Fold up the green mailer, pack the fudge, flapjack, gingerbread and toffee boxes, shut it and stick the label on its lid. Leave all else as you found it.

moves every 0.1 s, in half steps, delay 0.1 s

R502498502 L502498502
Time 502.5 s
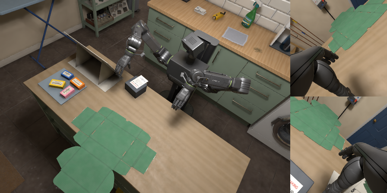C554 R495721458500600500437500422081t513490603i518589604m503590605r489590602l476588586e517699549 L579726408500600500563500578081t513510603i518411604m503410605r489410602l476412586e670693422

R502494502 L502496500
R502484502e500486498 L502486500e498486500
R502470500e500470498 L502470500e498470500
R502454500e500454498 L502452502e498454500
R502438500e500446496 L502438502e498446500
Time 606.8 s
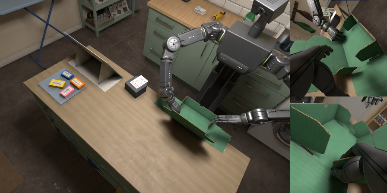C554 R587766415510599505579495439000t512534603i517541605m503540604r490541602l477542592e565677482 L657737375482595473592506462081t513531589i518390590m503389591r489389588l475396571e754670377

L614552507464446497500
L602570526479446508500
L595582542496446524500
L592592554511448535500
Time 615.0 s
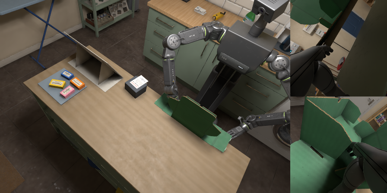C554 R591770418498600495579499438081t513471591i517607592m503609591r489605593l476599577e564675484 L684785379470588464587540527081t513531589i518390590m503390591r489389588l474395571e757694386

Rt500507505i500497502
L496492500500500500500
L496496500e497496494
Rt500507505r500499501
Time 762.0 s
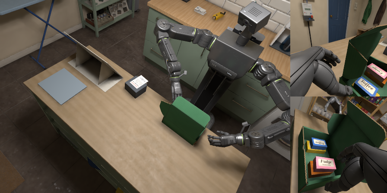C554 R579730419514598484509482402059t513503605i518575606m503575605r489575602l477577591e551674519 L629726358463573557589510545059t513497604i517425605m503425605r490424602l477416588e733691374

R450448498506540472500 L554510557459526487500l500504502
R450448498506540470500 L542510554461526489500l500504502
R450448498504540470500e503486516 L520514550460528493500l500503501
R448452496504538470500e503486508 L498516544462530495500l500503501
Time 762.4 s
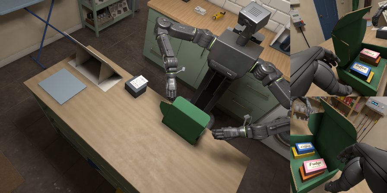C554 R572721418526595483485486402059t513503605i518575606m503575605r489575602l477577591e552672522 L636728366475587543595512530059t513496604i517425605m503425605r490424602l477421590e740688376

R437456483503530466500 L487516541462532499500l500503501e485496493
R428460470499522462500 L481518539464534499500e479498490
R421462455496514455500 L481518539462534501500e475498490
R416464449492510453500 L481520539462534501500e473498490
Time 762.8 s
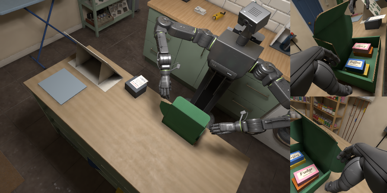C554 R561714414543588479468492405059t513503605i518575606m503575605r489575602l477577591e552672521 L634732372482594528598516509059t513496604i517425605m503425605r490424602l477423591e737688375

R414466445492508453500 L483522539462534501500
R419476437490508453500 L483520541464534501500
R432496424490508453500 L485522541464532501500
R449520416488508455500 L483530537466530501500
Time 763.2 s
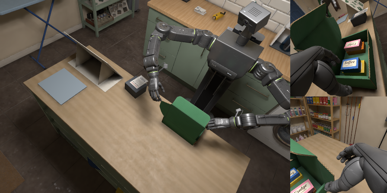C554 R548710404563573473463497407059t513503605i518575606m503575605r489575602l477577591e551678509 L631735377485598510598516487059t513496604i517425605m503425605r490424602l477424591e734688374

R468546421489506463500 L475548530472524502500
R487572439490506473500e518586423 L472564522480518500500
R505592460491504483500 L473576514
R516604477 L479574510
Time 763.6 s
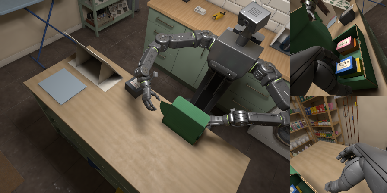C554 R545719393574559468461499408059t513503605i518575606m503575605r489575602l477577591e553690496 L627745381485599499596514474059t513496604i517425605m503425605r490424602l477424591e728691373

R521600488494502496500 L485562511
R519584493 L489548511
R514554495 L493538507
L496528506
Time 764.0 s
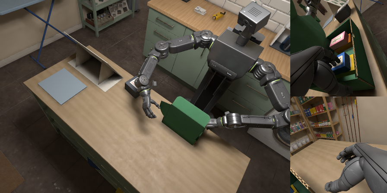C554 R547733391575556466460498408059t513503605i518575606m503575605r489575602l477577591e555700494 L624754382485599499595514473059t513496604i517425605m503425605r490424602l477424591e724695372

L500518502
hold
hold
Li501500500
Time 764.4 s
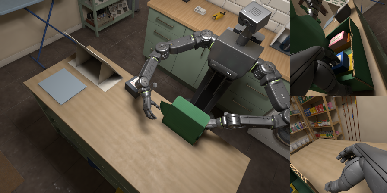C554 R548734391575557466460497408059t513503605i518575606m503575605r489575602l477577591e556700493 L624754382483599499595516473059t513496604i517425605m503424605r490424602l477424591e724696373

hold
Lm501501501
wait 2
R498500502
hold
R498500502 Lm500501501
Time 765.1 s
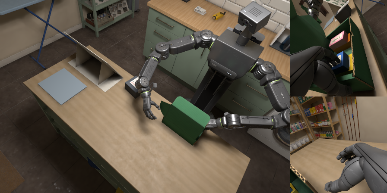C554 R548734391575557466460497408059t513503605i518575606m503575605r489575602l477577591e556700493 L624754382483599499595516474059t513496604i518425605m503425605r490424602l477424591e725696373

Li501500501
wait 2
R511502517496500502500
R525504532494500503500 Lm500502501
R539506543494500503500
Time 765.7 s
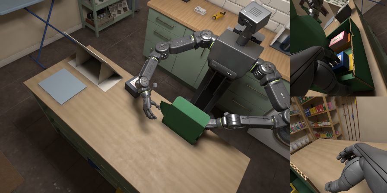C554 R549734392574557465460496408059t513503605i518575606m503575605r489575602l477577591e555701496 L624754382483598499595516474059t513496604i518425606m504425605r490424602l477424591e725696373

R547504542496500504500
R552500532
R556492523t500499500 L502514502
R557480511t501497500 Li500499500l501502501
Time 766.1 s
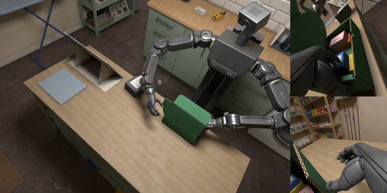C554 R556735398573558464460493409056t510506604i518575606m503575605r489575602l477577591e553701506 L624754382483598499595516474058t513496604i518426606m504425605r490424602l477424591e725696373

R556466501
R551460492t504496500 Lm500501501l500499500
R549458484t505496500
R546466476t506496500
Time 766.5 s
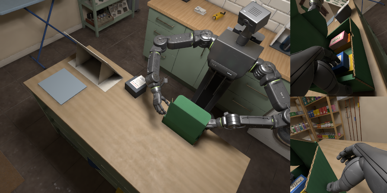C554 R565729397573558464460493409058t509504604i518575606m503575605r489575602l477577591e552697508 L624754382483598499595516474058t513496604i517426606m503425605r490424602l477424591e725696373

R545474470
R532486475t506499500 Li501498500
Rt505501500
hold
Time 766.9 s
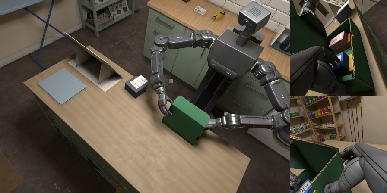C554 R570726394573558464460493408062t513500604i518575606m503575605r489575602l477577591e552695505 L624754382483598499595516474059t513496604i518426606m503425605r490424602l477423591e725696373

Rt504503501
hold
Rt503503501
Rt502503500
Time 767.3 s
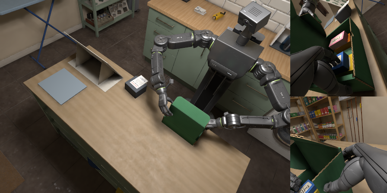C554 R570726393573557464460493408060t514502605i518575606m503575605r489575602l477577591e552695504 L624754382483599499595516474059t513496604i518425605m503425605r490424602l477423591e725696373

Rt502503500
hold
Rt501503500 Li501498499
R502500498t499500500i500497500m500495500r500495500l500492501
R502498496
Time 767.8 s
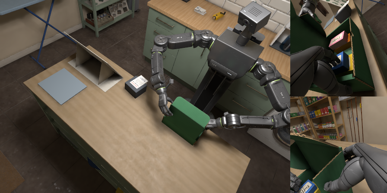C554 R570726393574557464460493408058t514504605i518575606m503575605r489575602l477576591e552695504 L624754382483599499595516474059t513496604i518425605m503425605r490424602l477423591e724696373

R504496494i500497500m500495500r500495500
R504496494500502500500t499500500i500497500m500495500r500495500l500495500 Li499501500m501500501
R504496494i500496500m500495500r500495500l500495500 Li499502501
R504496494m500495500r500495500l500495500
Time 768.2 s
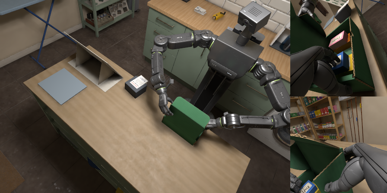C554 R570726393573557464460493409055t512502604i518571606m504568605r489568602l477567592e552694504 L624754382483599498595516473059t513496604i518424605m503425604r490424602l477423591e724696373

R504496494500502500500t501501500i500496500m500495500r500495500l500495500 Lm500500502
R502496496500504500500i500495500m500495500r500495500l500495500
R500496496i500495500m500495500r500495500l500495500
R500496498i500494500m500495500r500495500l500495500 Li500502500m501500502
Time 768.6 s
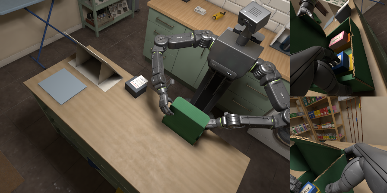C554 R571725392573557463459493409050t510501604i518565606m504562605r489562602l477561592e552693503 L624754382483599499595516473059t513496604i518424605m503425605r490424602l477423591e724696373

R500496498500504500500i500494500m500495500r500495500l500495500 Li500503500
Ri500493500m500495500r500494500l500495500
R500496498500504500500i500493500m500495500r500494500l500495500
R502496498500504500500m500495500r500494500l500495500
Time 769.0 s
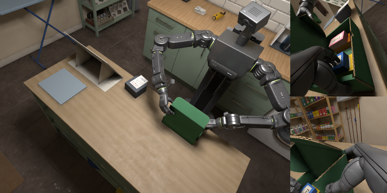C554 R571724392572557462457493410043t510501604i518559606m504556605r489556602l477555592e552693504 L624754382483599499595516474059t513496604i518424605m503426605r490424602l477423591e724696373

R502496500500504498500i500499499m500494499r500494500l500495500
R502496500498504500500t502507501i500496499m500499500l500498500
R500496500498504500500t502516500i500492498m500498499
R500496500500506500500t503525499i500488497m500496498r500497499 Li499503500
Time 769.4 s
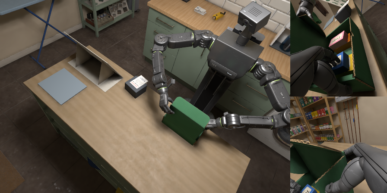C554 R571724391572557460455493411040t511502604i518555605m503553606r489550603l476550592e552692504 L624754382483599499595516473059t513496604i518424605m503426605r490424602l477423591e724696373

Rt503525497i499487496m500495497r501495498 Li499504501m501499503
R500498498500506500500t502522496i499484495m500492498r500497499l500499500e498484496
Rt501516496i499481494m500490498l500493500
R498498500500504500500i499482495m500491499r500499500l500491500
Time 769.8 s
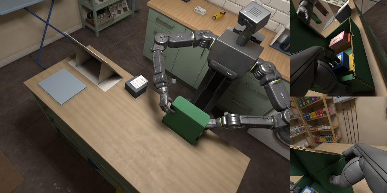C554 R571724391570557458453493412011t513523603i517547604m503547603r490546601l476550592e552690504 L624754382483598499595516474059t513496604i517425606m504425606r490424602l477423591e725696373

R498498500500504500500t500510497i499484495m500492499l501491500
Rt500512496i497486495m501493499 Lm500499501
R498498502t500515495i497486494m501493499r500499500
Rt500516495 Li500502499
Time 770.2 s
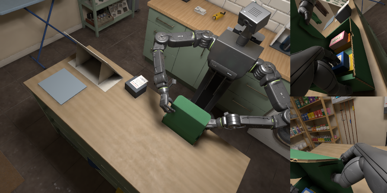C554 R571724391570557456451493413002t512524603i518539604m504539604r490545601l477540592e551688504 L624754382483598499595516474059t513496604i517426606m504425606r490424602l477423591e725696373

Rt500518494i497486493m500493498
Rr500499500
Ri498488494 Li501502500
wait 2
R500500504500498498500t500510497i499494497m500497498 Lm500500501
R498502506500496498500t501500500i501500500m500499500
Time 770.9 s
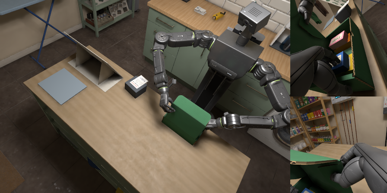C554 R570723391569557456451493413002t512523604i517538604m504538605r490544601l477540592e551689504 L624754382483598499595516474059t513496604i517426605m504424605r490424602l477423591e725696373

R497504508500494500500t500499500i500501500m500501500r500501500l500501500 Li501501501
R497504508500494500500t500498500i501501501m500502500r500502500l500502500
R497504508500494500500t499499499i500501500m500502499r500503500l500503500 Lm499501502
R498504506500494500500t499499499i500501500m500502499r500504500l500504500
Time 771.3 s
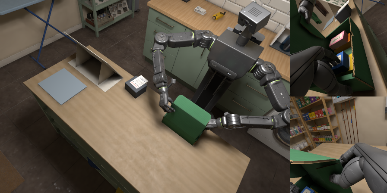C554 R570724392571557458453493412010t513519604i518542605m503541606r490545601l477541592e552691505 L624754382483598499595516474059t513496604i517426605m504424605r490424602l477423591e725696373

R498502506t500495500i500511499m500511499r500509500l499512501
R496502506500494500500t500490500i500522499m500522499r500510500l499519500
R495500508500494500500t500484500i500529496m500521500r500514501l499521500
R495500508500494500500t501478499i498532494m500518500r500516501l501521500 Li501500500
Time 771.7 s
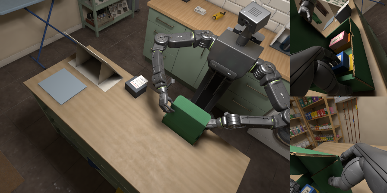C554 R570724393572557460456493410032t512511604i518556605m503556605r490555601l476555593e552692505 L624754382483598499595516474058t513496604i517426606m503425606r490424602l477423591e725696373

R493500507t501478498i499517500m500515501r500518501l500517499
R491500507500494500500t500490499i500505502l501510498 Lm500501501
R487500509t500501501i500497503r500508500l500505499 L502512500i501500500
R483500511500496500500t500506502 L502506500i501499500
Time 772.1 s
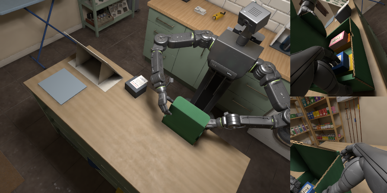C554 R569724394573557463459493409073t513490603i518578604m503574606r490573603l477575592e552694506 L624754382483598499595516473059t513496604i517426606m503425606r490424602l477423591e725696373

R475500516i500498501l500502499 L506490498
R464500521t500503501 L508468499e504480498
R455498530t500503500 L514442499500496496500e512468499
R449498540500498502500t500504500 L520420506502492500500m500500499e524462502
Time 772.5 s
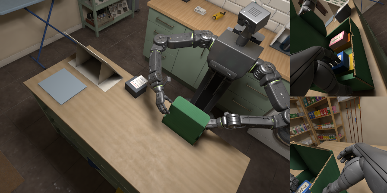C554 R564725396574557464460493409067t513495605i518575605m503574606r490575602l477576591e552695508 L624752382485599499595515474059t513496604i518425606m503425606r490424602l477423591e726694372

R448500544500496504500t500505500 L527416514506480502500i499500500e538462505
R451502536499492508500t500504500 L528416520512470505500
R465506513501484518500t500504500 L518414528517464511500
R479510490500476526500t500503500 L503406532521466518500
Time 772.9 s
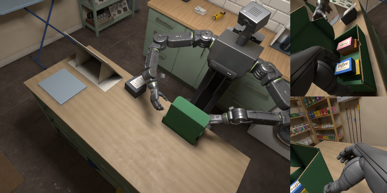C554 R556725402573559465463492408061t513501605i518575605m503574606r490576602l477577591e552696510 L628739384483599500597517485059t513496604i518425606m503425605r490424602l477423591e732688374

R490512473499472532500 L491400537524468522500
R497514466499470534500 L483396539524470526500
R497516466499470536500 L471396534522474526500
R499514466499468536500 L460396527518478526500
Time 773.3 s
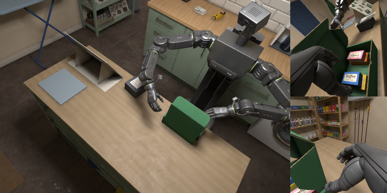C554 R553727399567571476479487403059t513503605i518575605m503575606r490576602l477577591e553696501 L626723389471595508596529506059t513496604i517425606m503425605r490424602l477423591e735686374

R499516468499468536500 L442400517514484523500
R499516468499470536500 L431402508510488523500
R499518468499470538500 L422402502508492521500e429478480
R500518470499470536500 L418404497506492521500e425478482
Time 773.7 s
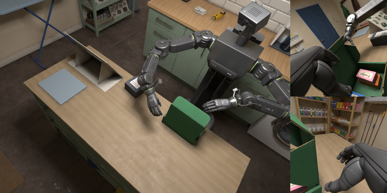C554 R552730394555583487499485401059t513503605i518575605m503575606r490576602l477577591e555695490 L617707392458590513590540517059t513496604i517425606m503425605r490424602l477423591e727684372

R500516474499474532500 L417416487505494518500e423478486
R502512480500478526500 L416434473503494516500e421486490
R501506488e515496465 L414458451e422490492
Re508494479 L413480435e424494496
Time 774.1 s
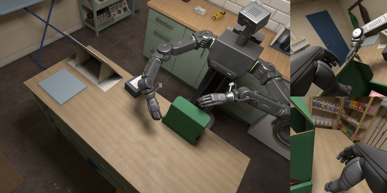C554 R552733389542591493516486402059t513503605i518575605m503575606r490576602l477577591e558694482 L603694389450585514586547521059t513496604i517425606m503425605r490424602l477423591e715681370

R500502500500498504500 L422500427
L433512434
L458514454
L480510474
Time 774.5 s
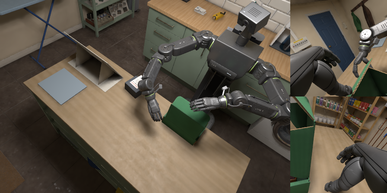C554 R551734389539592494518486403059t513503605i518575605m503575606r490576602l477577591e558693481 L590693379449585514585548522059t513496604i517425606m503425605r490424602l477423591e705681370

R504496502
hold
hold
hold
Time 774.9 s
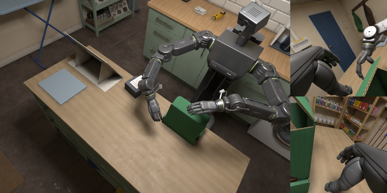C554 R551734389539592494518486403059t513503605i518575605m503575606r490576602l477577591e558693481 L588694376448585513585548522059t513496604i517425606m503425605r490424602l477423591e705681370

hold
hold
R506498502 L500500502
hold
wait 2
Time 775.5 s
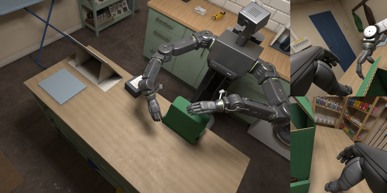C554 R552734389539592494518486403059t513503605i518575605m503575606r490576602l477577591e558693481 L588694376448585513585548522059t513496604i517425606m503425605r490424602l477423591e704681370

L507512511
L516524521
L527534536
L536538547
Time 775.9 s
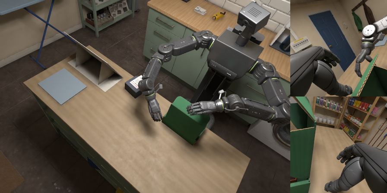C554 R552734389539592494518486403059t513503605i518575605m503575606r490576602l477577591e558693481 L590697378448585513585549522059t513496604i517425606m503425605r490424602l477423591e706683370

L542540554
R504500500 L544540556
R517504491 L544542556
R534508477 L542546554
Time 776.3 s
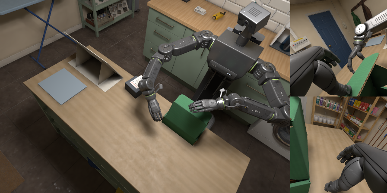C554 R552734388539592494518486403059t513503605i518575605m503575606r490576602l477577591e559693481 L596704387448584513584549522057t512495604i517425606m503425605r490424602l477423591e712688370

R560516455 L542548552t500502501
R581522436 L542550550t500503501
R597528424e541512435 L538556547e527534508
R601532422e548512430 L533560541t500504500
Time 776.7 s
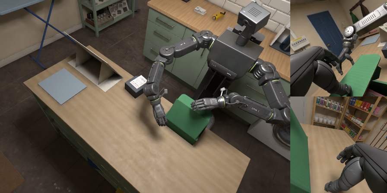C554 R563737379539592495518486403059t513503605i518575605m503575606r490576602l477577591e562695474 L603711394448584513585549522057t513495605i517425606m503425605r490424602l477423591e717694371

R594542431 L526552530
R583556445 L516538521
R567568461 L509526513t499503499
R556574474 L503522506t498503499
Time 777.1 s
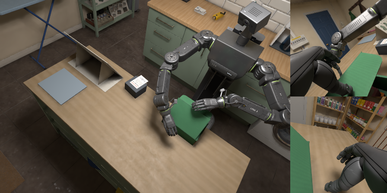C554 R577745369540592495518486403059t513503605i518575605m503575606r490576602l477577591e570699465 L606719398448584513585549522059t514496605i517425606m503425605r490424602l477423591e719698372

R543562489 L498528500
R530544500 L496536496t497502499
R520522506 L493540491t496501499
R509512507 L489542489t495500499
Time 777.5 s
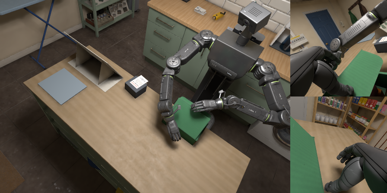C554 R582754368539592494518486403059t513503605i518575605m503575606r490576602l477577591e573703464 L606723398448585513585548522061t516498604i517425606m503425605r490424602l477423591e719701373

L493542491t494500500
L498544498t494498500
L503544506t494497500
L507542509t493496500
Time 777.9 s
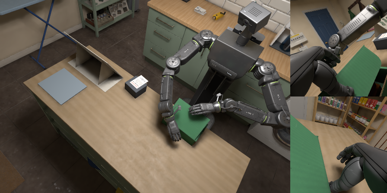C554 R583755368539592494518486403058t512504605i518575605m503575606r490576602l477577591e572704464 L605730397449585514585548522062t515499604i517425606m503425605r490424602l477423591e719705374

L505532508t493496500
Lt493496500
Rt502499500 Lt492495500
hold
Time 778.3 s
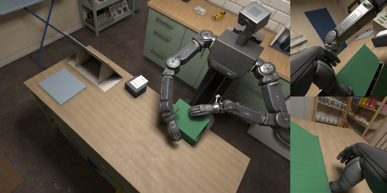C554 R583755368539592494518486403058t511505605i518575605m503575606r490576602l477577591e572704464 L606734399449585513585548522061t514499604i517425606m503425605r490424602l477423591e720708375

Rt503498500 Lt493495500
Lt494495500
Rt504498499 Lt494495500
Rt505498499 L498500498t494494500
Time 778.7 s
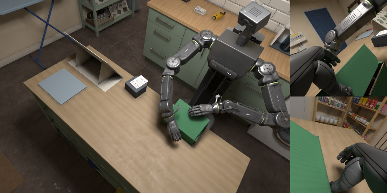C554 R583755368539592494518486403057t511505605i518575605m503575606r490576602l477577591e572704464 L606734399449585513585548522060t512498604i517425606m503425605r490424602l477423591e720708375

L496500496
Rt505497500 L495500494
L493500491t495495500
Rt505496500 L493498491
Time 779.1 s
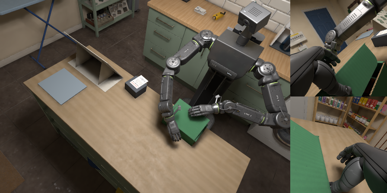C554 R583755368539592494518486403057t512505604i518575605m503575606r490576602l477577591e572704464 L606734398449585513585548522059t512497604i517425606m503425605r490424602l477423591e720707375

L493500491
L495500494t496495500
hold
Rt506495501 L496500498
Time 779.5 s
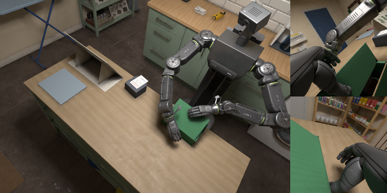C554 R583755368539592494518486403057t512505604i518575605m503575606r490576602l477577591e572704464 L605734397449585513585548522059t512496605i517425606m503425605r490424602l477423591e719707375

hold
hold
hold
Rt507495499 L500510502
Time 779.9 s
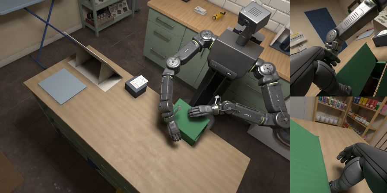C554 R583755368539592494518486403057t512505605i518575605m503575606r490576602l477577591e572704464 L605734397449585513585548522059t512496605i517425606m503425605r490424602l477423591e719707375

Rt507494499 L502518504
L503526506t496496500
L505528506t497496500
R504498504 L505530506t497497500
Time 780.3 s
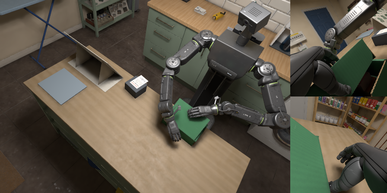C554 R582755368539592494518486403058t513504605i518575605m503575606r490576602l477577591e572704464 L605737397448585513585548522057t511495605i517425606m503425605r490424602l477423591e720709376

L505530508
L505530508t498498500
L503528506
L503522506t498498500
